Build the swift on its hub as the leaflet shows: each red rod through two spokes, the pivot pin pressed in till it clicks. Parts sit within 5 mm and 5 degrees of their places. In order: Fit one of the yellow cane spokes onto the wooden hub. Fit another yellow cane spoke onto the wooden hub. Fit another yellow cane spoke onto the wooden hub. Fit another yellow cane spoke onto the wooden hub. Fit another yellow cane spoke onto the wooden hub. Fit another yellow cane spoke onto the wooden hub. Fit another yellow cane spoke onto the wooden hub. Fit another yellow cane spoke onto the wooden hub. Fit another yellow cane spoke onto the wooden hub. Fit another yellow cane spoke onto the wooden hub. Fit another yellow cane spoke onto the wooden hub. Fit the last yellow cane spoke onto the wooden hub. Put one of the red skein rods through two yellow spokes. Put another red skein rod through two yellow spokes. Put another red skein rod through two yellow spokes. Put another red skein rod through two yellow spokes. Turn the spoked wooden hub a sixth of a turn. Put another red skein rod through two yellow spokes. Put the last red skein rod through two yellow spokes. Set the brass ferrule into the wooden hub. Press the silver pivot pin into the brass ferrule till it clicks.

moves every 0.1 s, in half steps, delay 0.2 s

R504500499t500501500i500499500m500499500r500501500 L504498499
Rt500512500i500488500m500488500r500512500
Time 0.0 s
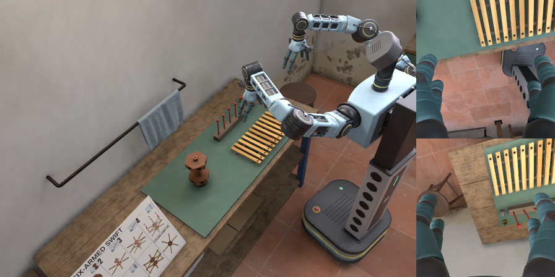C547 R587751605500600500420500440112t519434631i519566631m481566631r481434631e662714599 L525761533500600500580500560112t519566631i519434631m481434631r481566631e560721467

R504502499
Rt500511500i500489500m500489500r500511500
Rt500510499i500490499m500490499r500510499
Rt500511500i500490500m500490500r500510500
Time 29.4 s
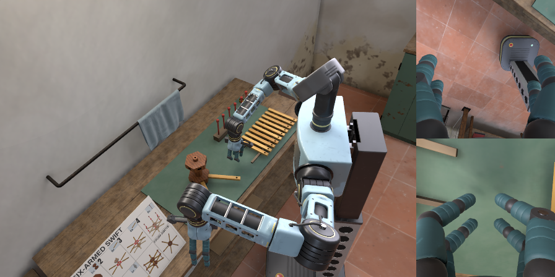C547 R503826524499600499456498410022t519481631i519519631m481519631r481481631e559745571 L473729363500600500518500598112t519566631i519434631m481434631r481566631e543689337

R586532597501530498500
R570532581501522498500
R551528560501514498500
R530518535501508498500
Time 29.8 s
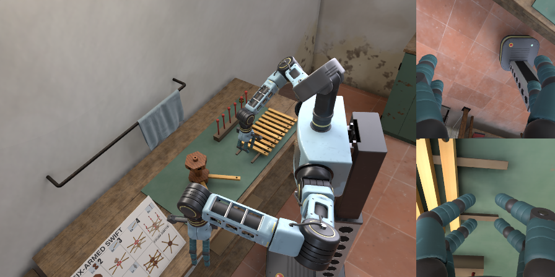C547 R518830540499600499440499420022t519481631i519519631m481519631r481480631e576739576 L473729363500600500518500598112t519566631i519434631m481434631r481566631e543689337

hold
hold
hold
hold
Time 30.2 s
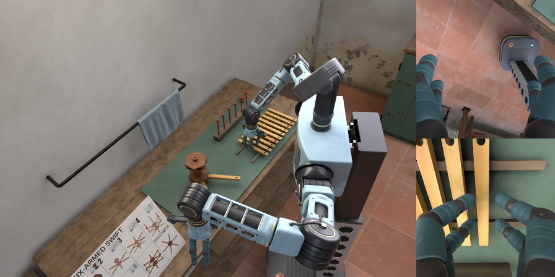C547 R524834548500600500435500424022t519481631i519519631m481519631r481480631e581736577 L473729363500600500518500598112t519566631i519434631m481434631r481566631e543689337

R504512498
R503526497
R503532497
R501530496t500505500i500495500m500495500r500505500
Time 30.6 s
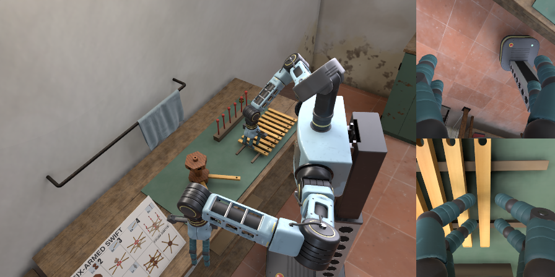C547 R525835548500600500435500424022t519481631i519519631m481519631r481480631e581736577 L473729363500600500518500598112t519566631i519434631m481434631r481566631e543689337

R499524494
R496518492t500503499i500495499m500495499r500505499
Rt500511495i500482492m500482492r500519492
R498502496t500519490i500471484m500471484r500530483
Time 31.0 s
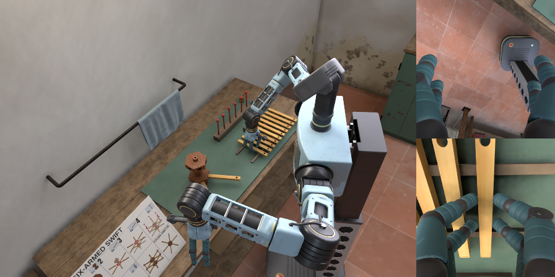C547 R525840548500600500435500424016t519484631i519516631m481516631r481484631e579739576 L473729363500600500518500598112t519566631i519434631m481434631r481566631e543689337

R497484495t500522488i500467480m500468480r500534479
R494466492500496500500t500522489i500467480m500467480
R482456490500486500500
R470458489500474500500i500467479r500533480
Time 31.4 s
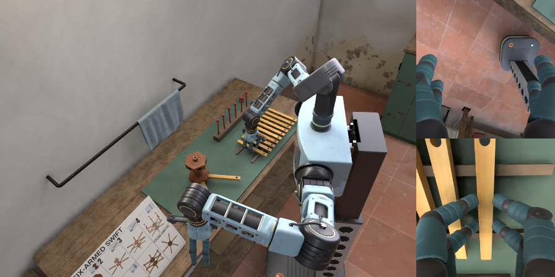C547 R524839547500600500435500424012t519486629i519514630m481514630r481486630e578740576 L473729363500600500518500598112t519566631i519434631m481434631r481566631e543689337

R460472488500462500500e473500498
R455484489500456500500e464504496
R454492490500452500500
R453496488500452500500
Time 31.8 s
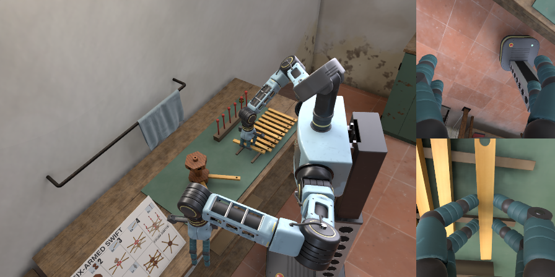C547 R519833545500600500448500415011t519486629i519514630m481514630r481486630e577738576 L473729363500600500518500598112t519566631i519434631m481434631r481566631e543689337

R453496488500452503500
R455496489500452503500
R454496490502450501500
R454496490500450500500
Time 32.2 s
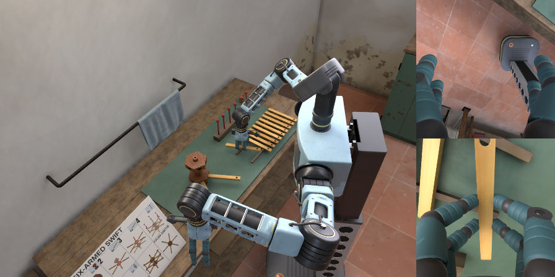C547 R511833543500600500473500404011t519486629i519514630m481514630r481486630e570740575 L472729363500600500518500598112t519566631i519434631m481434631r481566631e543689337

R452498489500452500500
R454496490500452500500
R454496490502452501500
R454496490500452503500
